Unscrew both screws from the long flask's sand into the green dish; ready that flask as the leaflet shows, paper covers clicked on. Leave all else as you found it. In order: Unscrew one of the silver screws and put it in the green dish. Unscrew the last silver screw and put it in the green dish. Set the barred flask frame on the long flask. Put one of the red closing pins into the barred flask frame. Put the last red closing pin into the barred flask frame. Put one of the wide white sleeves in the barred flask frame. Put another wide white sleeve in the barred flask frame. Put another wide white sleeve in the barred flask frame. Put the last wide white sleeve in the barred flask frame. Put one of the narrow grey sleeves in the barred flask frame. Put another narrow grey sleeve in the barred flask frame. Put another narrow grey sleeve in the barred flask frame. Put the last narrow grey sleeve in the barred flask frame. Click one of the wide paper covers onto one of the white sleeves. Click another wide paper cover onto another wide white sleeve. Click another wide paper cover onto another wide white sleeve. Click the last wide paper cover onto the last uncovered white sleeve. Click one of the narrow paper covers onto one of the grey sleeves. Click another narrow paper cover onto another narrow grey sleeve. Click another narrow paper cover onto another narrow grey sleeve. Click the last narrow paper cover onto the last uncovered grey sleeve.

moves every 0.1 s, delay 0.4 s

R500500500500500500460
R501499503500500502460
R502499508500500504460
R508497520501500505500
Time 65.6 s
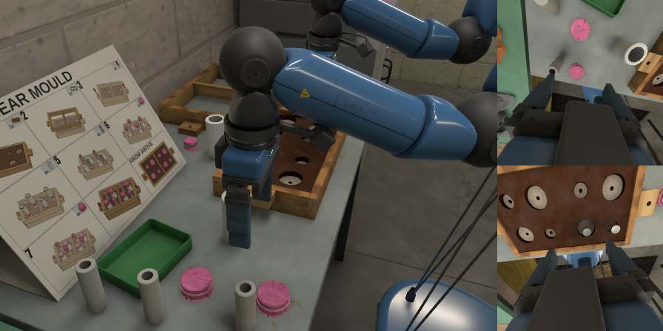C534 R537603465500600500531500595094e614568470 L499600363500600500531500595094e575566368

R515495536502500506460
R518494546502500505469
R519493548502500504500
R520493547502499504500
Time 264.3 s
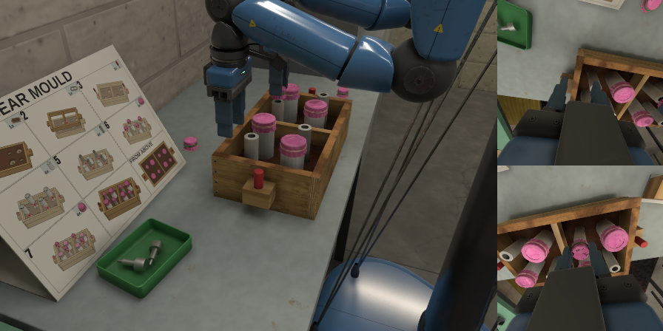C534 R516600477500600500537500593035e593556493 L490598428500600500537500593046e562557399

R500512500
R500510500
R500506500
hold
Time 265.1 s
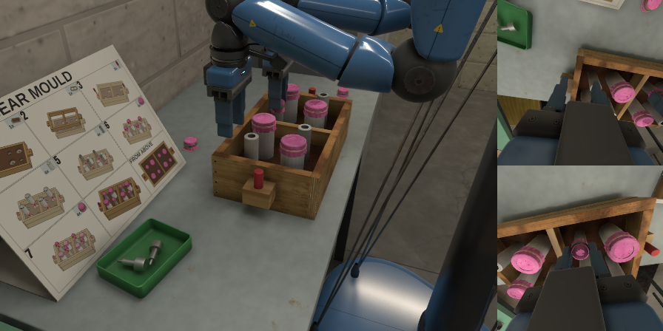C534 R516608477500600499537501593035e594556493 L490598428500600500537500593046e562557399

hold
hold
hold
hold
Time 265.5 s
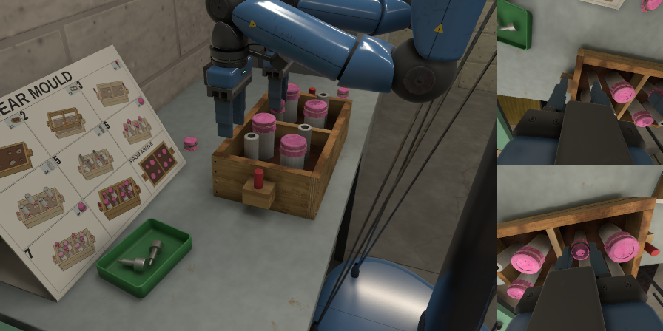C534 R516608477500600499537501593035e594556493 L490598428500600500537500593046e562557399

hold
R500500500500500500512
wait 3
R500498500
R500493500
R501486503500498500500
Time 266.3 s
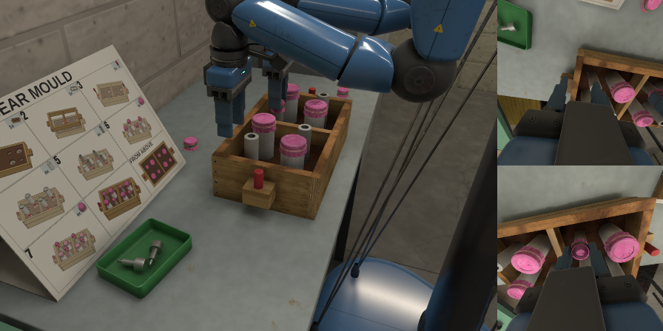C534 R516608477500600500537500593036e594556493 L490598428500600500537500593046e562557399

R503480511500495500500
R505478520500492500500
R508482526500491500500
R508487528500491499500
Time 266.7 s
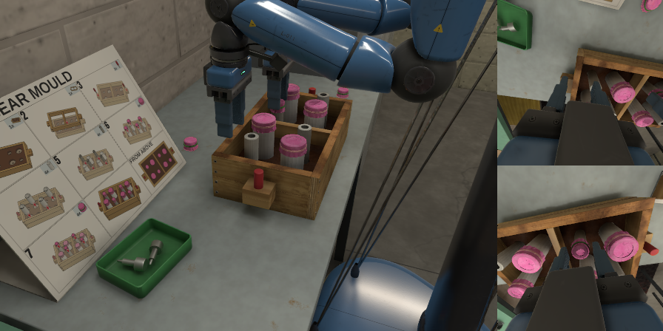C534 R516607477500600499537501593047e594556493 L490598428500600500537500593046e562557399

R506492523501493499500
R504495515501495500500
R502498507
hold
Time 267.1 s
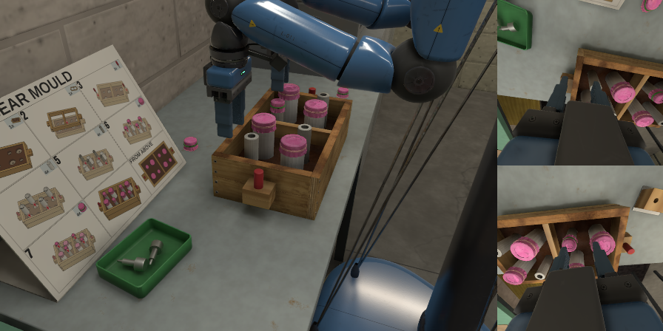C534 R518598485500600499527501596047e596556495 L490598428500600500537500593046e562557399

hold
hold
B500500499
B500500490
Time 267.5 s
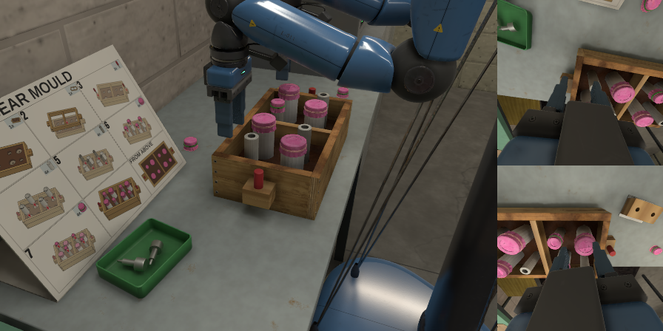C534 R520596492500600500519500598047e597557496 L490598428500600500537500593046e562557399

B500500474
B500500458
B500501447
B501501439
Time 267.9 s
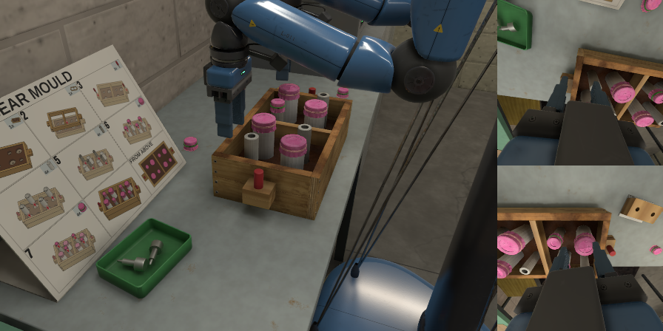C534 R520596492500600500519500598047e597556496 L490598428500600500537500593046e562557399

B501501435
B500500436
B500500442
B500501451
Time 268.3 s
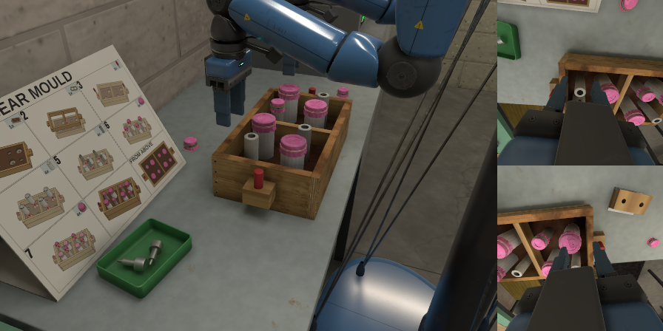C534 R527596502500600500530500595047e604556496 L489598442500600500548500588046e558557404

B500501465
B500500481
hold
hold
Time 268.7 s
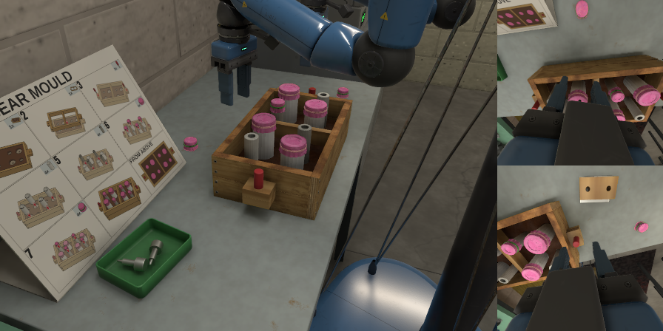C534 R540596516500600500548500588047e615557496 L492598465500600500564500577046e552557415

hold
hold
hold
R506506507 L492504503501499501500
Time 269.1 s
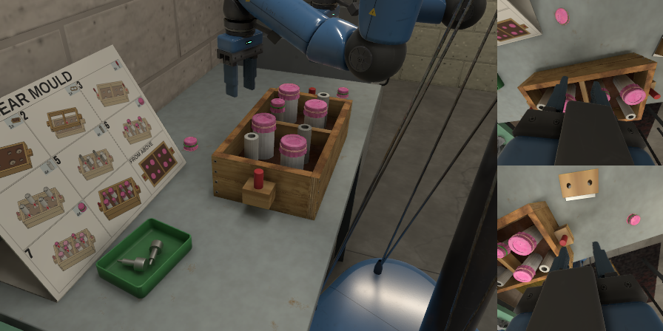C534 R546596521500600500554500584047e619557495 L494598473500600500569500572046e550557419

R512514516500499500500 L482510507501499502500
R518522525 L472516511502498503500
R523527531500498500500 L464520513503497504500
R526530534500498500500 L459522515503497504500
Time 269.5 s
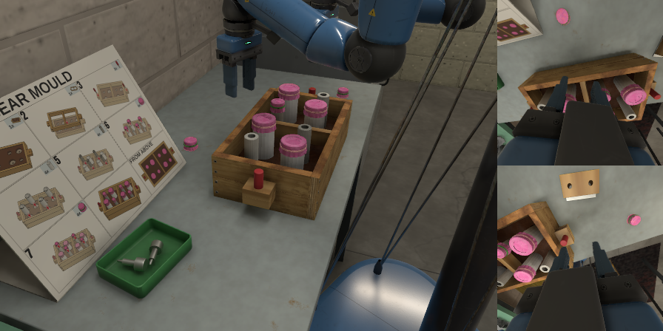C534 R546596521500600500554500584047e619556495 L494598472500600500569500572046e550557418

R526530535501498500500 L458523516504498505500
R527530534501498500500 L458523515504498505500
R527530534 L458523515504497505500
R526530534501498500500 L458523515504497505500
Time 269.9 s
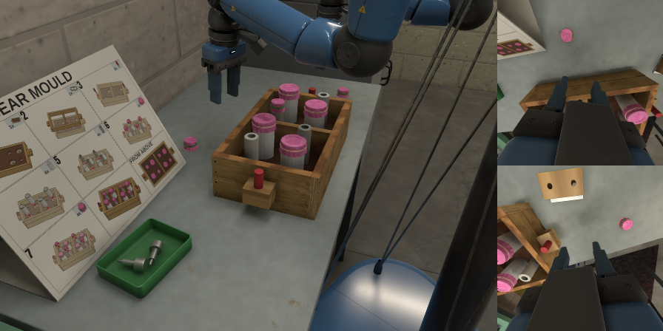C534 R553605531500600499553501585047e624557495 L482605477496600503567501574046e544556423

R524528532 L458523515504497505500
R519522525500499500500 L459522515504497504500
R512514518500499500500 L462520514504497504500
R506507509 L471515511503498504500
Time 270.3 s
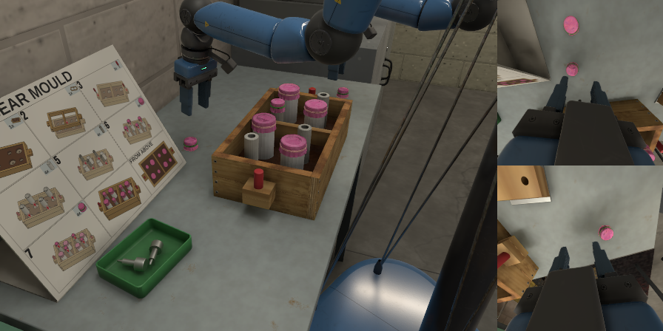C534 R565619546500600499551501586047e626557495 L463616484489599508564501577046e533553430

L481510507
L491504503
R500499500 L498500501501499501500
hold
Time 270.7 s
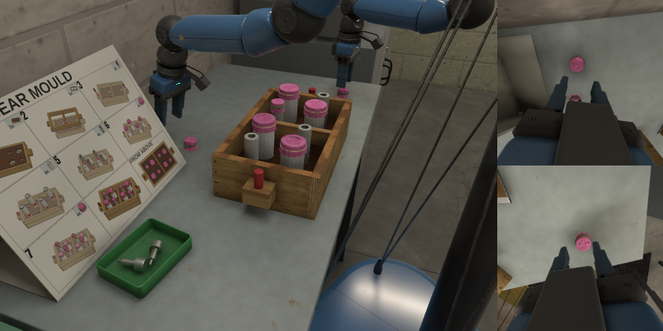C534 R574629557500600499549501587047e625557497 L446626490483598513560500580046e519546439

hold
L498507500
L497514500500501500500
L498515500
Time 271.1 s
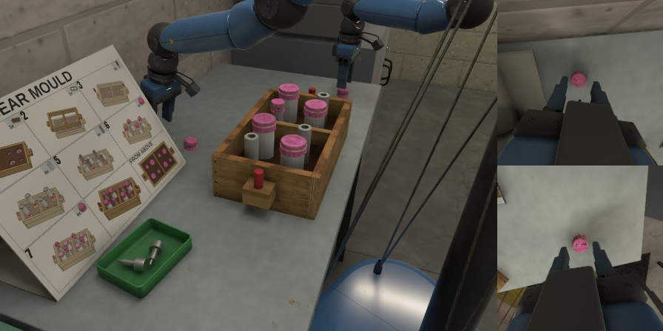C534 R574629558500600499549501587047e625557498 L440629492481597514559500580046e513542442

L499513499
L500507499
L501501500
hold
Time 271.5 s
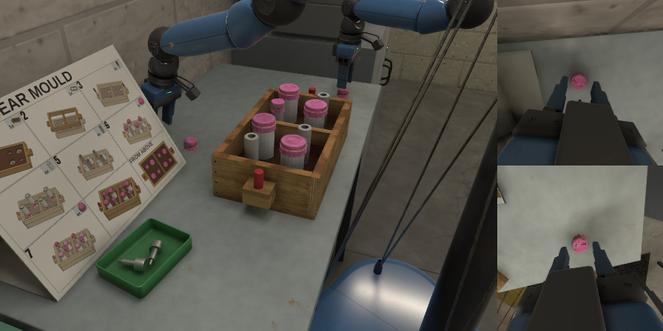C534 R574629558500600499549501587047e625557498 L440632492481597514560500580046e511540443

hold
L500500500500500500488
hold
hold
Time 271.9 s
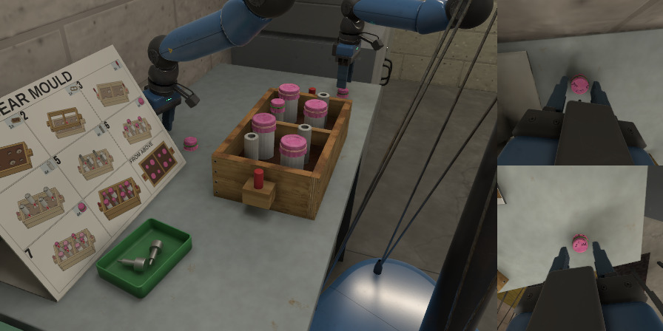C534 R574629558500600499549501587047e625557498 L440635492481597515560500580046e508537445

hold
hold
hold
L500498499
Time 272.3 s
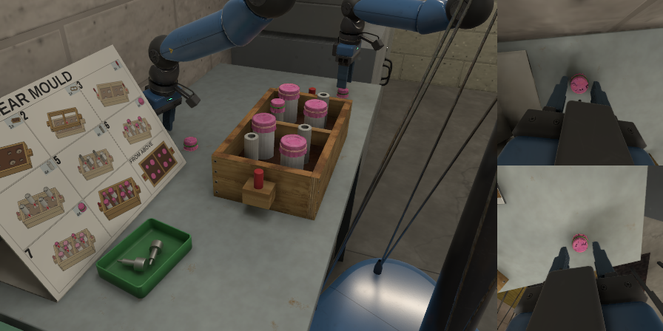C534 R574629558500600499549501587047e625557498 L440635492481597514560500580046e508537445

L502490498500498500500
L505482495500495499500
L505486495
hold
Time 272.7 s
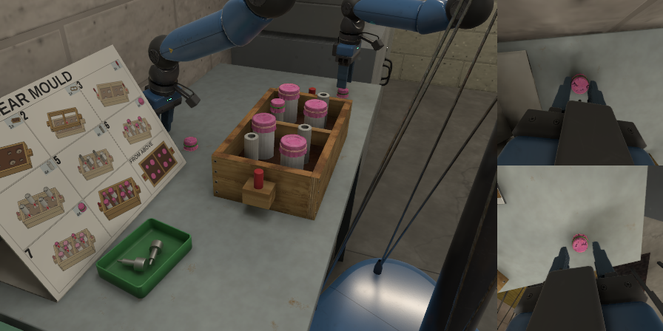C534 R574629558500600499549501587047e625557498 L440635492481597514560500580034e508537445

L500499500
hold
hold
hold
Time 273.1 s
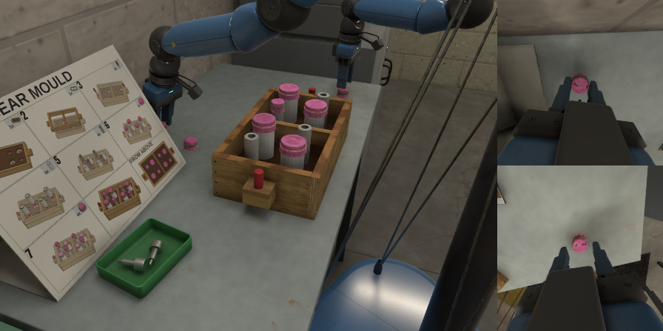C534 R574629558500600499549501587047e625557498 L441630490481597514556500583034e514542441

hold
L505493495500497500500
L511485489500494499500
L521480481500490499500
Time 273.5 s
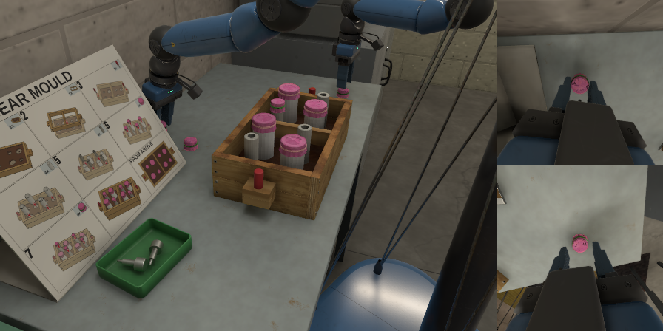C534 R574629558500600499549501587047e625557498 L441630491481597514556500583034e514542441

L528478474499486499500
L533478469499484499500
L534479468499483499500
L534481468499483499500
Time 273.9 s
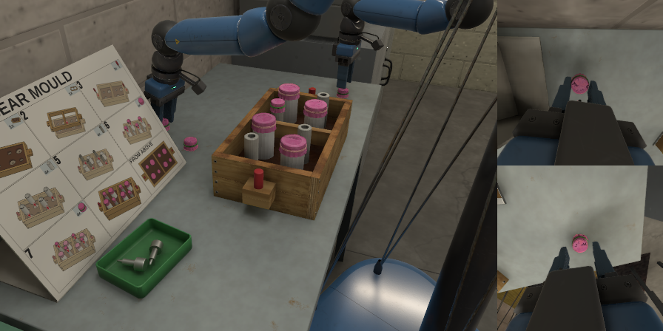C534 R574629558500600499549501587047e625557498 L444626487481597512551499586034e518546438

L534481468499483499500
L535482467499482499500
L535482467499482500500
L535483467500483500500
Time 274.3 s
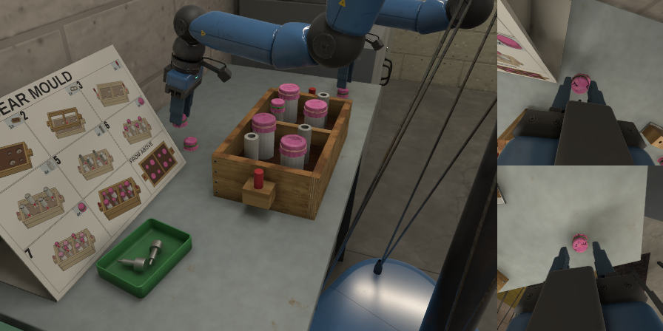C534 R574629558500600499549501587047e625557498 L459616474479598506528500596034e535554427

L535483466500483500500
L535484466499482501500
L535485467499482501500
L535487468499483501500
